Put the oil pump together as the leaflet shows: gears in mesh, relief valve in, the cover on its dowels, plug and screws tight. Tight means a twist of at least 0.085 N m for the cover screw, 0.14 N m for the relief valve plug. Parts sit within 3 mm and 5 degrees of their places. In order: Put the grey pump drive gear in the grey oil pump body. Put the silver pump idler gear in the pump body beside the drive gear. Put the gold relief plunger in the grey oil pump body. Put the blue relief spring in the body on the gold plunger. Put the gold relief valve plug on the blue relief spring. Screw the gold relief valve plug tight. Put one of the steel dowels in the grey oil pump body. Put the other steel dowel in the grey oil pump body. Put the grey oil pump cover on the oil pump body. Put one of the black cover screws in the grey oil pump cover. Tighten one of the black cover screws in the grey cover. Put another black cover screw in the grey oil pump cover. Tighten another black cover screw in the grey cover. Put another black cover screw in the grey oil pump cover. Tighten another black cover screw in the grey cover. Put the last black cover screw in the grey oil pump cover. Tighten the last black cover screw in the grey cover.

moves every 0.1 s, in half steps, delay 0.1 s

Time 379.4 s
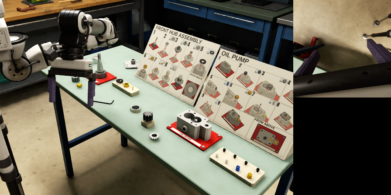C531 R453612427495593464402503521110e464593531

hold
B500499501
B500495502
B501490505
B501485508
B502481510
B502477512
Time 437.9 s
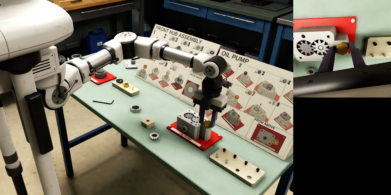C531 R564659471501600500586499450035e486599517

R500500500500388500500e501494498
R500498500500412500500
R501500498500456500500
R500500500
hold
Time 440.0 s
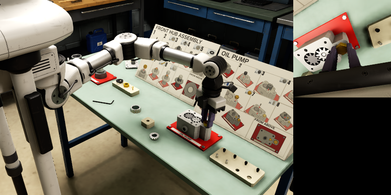C531 R564659471500600500533500405023e487601517

R502500501500612500500e503514500
R502500501500612500500
R502500501501612498500
R503500500501610498500
R503500500500610500500
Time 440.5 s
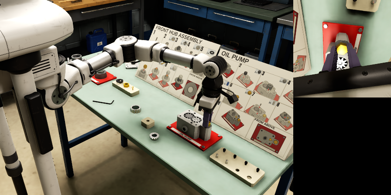C531 R564659471500600500446500416023e487604517

R503500500500612500500
R503500500500612497500
R503500500498612499500
R503500500500612500500
R503500500501612498500
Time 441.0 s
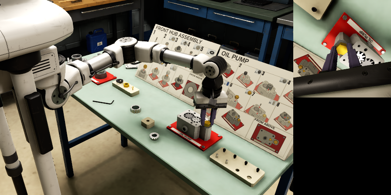C531 R564659471500600500400500501023e487605517

R503500500501612498500e499510502
R503500500500612500500
R501498498500612500500
R501498498500612497500
R501498498498612499500
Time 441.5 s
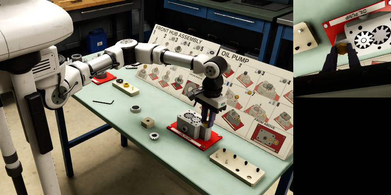C531 R565659471500600500447500585023e487607517

R501498498500612500500
R501498498501588498500
R501498498498546499500
hold
hold
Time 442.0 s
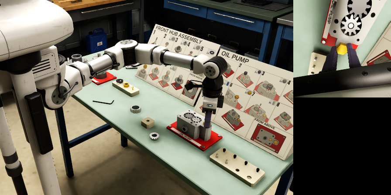C531 R565659471500600500525500597023e487608517

hold
R500498500500500500512
hold
hold
hold
hold
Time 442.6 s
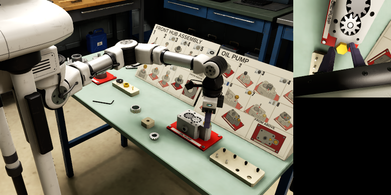C531 R565659471500600500525500597035e487607517

hold
R500502500500476500500
R500502500500432500500
R502500501500400500500e500502500
R502500501500390500500
R500500500500388500500
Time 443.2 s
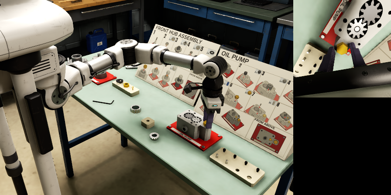C531 R565659471501600500474500597035e487607517

R500500500500388500500
R500500500500388500500
R500500500500388500500
R500500500500388500500
R499500502500390500500e499502502
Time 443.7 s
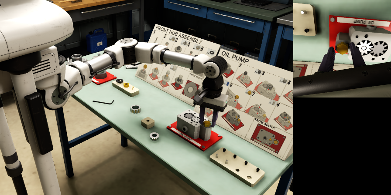C531 R565659471501600500405501530035e487605517

R499500502498390499500
R500500500498388499500
R500500500500388500500
R500500500500388500500
R500500500500388500500
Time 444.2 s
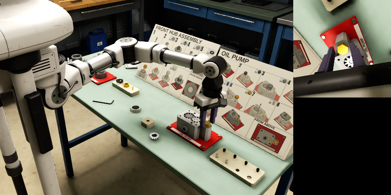C531 R565659472501600500417501444035e487605517

R497500500499388502500
R498500499500388500500
R500500500500388500500
R500500500500388500500
R500500500498388499500
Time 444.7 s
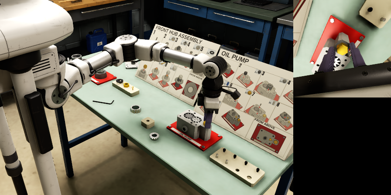C531 R565659471501600500514500401035e487602517

R498500499500390500500
R500500500500390500500e501498498
R500500500500388500500
R500500500500388500500
R500500500500388500500
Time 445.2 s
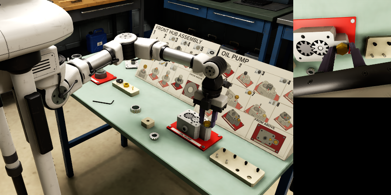C531 R564659471501600500591499459035e486600517

R501500498500388500500
R500500500500412500500
R500500500500456500500
hold
hold
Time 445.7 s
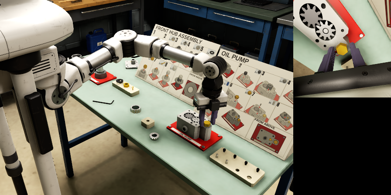C531 R564659471501600500596499527035e486598517

R500500500500500500465
hold
hold
hold
hold
hold
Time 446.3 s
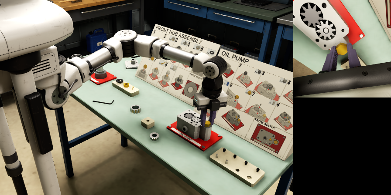C531 R564659471501600500596499527023e486598517

R500500500500524500500
R500500500500568500500
R500500500500600500500
R500500500500610500500
R500500500500610500500
